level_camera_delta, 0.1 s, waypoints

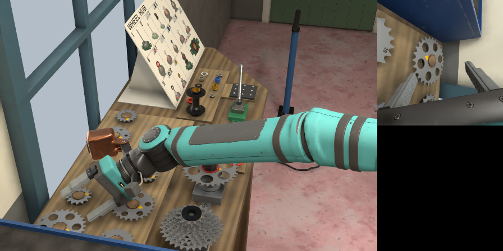R -244 830 888, -83 49 -29, -46 -87 -17, 90. Base. Camera 896, 0 57 82, 100 0 0

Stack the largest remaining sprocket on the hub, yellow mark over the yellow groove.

R500509498 B500500500
